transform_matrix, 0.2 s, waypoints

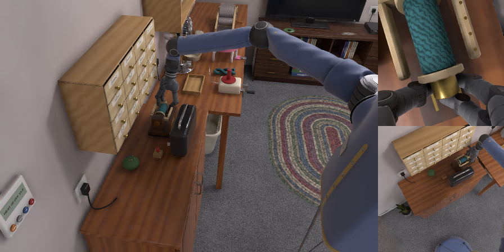R 983 -522 73, 9 22 -97, 98 -21 5, 11, tips 0 -18 176, 15 22 178, -15 8 174. Camera 424 762 1074, 24 -73 -63, -95 -32 0
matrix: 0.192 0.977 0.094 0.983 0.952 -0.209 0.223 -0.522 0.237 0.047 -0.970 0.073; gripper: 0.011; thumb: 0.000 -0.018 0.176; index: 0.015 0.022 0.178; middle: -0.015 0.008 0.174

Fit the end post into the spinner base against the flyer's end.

matrix: 0.188 0.977 0.097 0.982 0.951 -0.206 0.231 -0.522 0.245 0.049 -0.968 0.070; gripper: 0.000; thumb: 0.000 -0.018 0.175; index: 0.015 0.020 0.178; middle: -0.015 0.009 0.174
